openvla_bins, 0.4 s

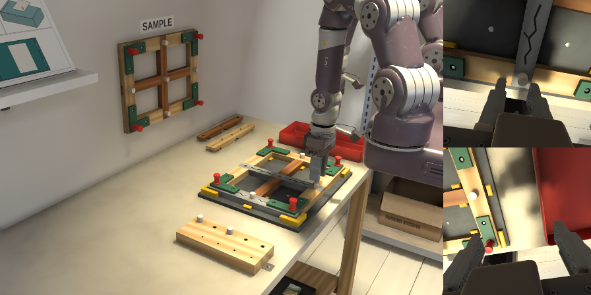R 349 -97 1471, -1 92 40, 56 -33 76, 94. L 271 75 1277, -2 92 39, 56 -32 76, 30. Base. Camera 647, 2 -91 -40

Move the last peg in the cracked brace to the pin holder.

128 128 128 128 128 128 255 129 128 129 128 128 128 81 128 128 128
